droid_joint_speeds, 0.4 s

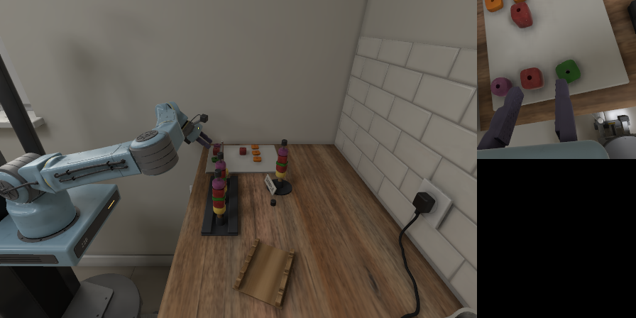R joints 9 76 93 115 102 -125 148, 545 292 72, 74 -2 -67, -3 -100 0, 40. Torso joints 500. Camera 668 -561 503, 0 87 -50, 100 0 1

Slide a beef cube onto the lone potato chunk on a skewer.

[-0.12, -0.01, -0.04, -0.09, 0.01, 0.00, 0.03, 0.44, -0.002]
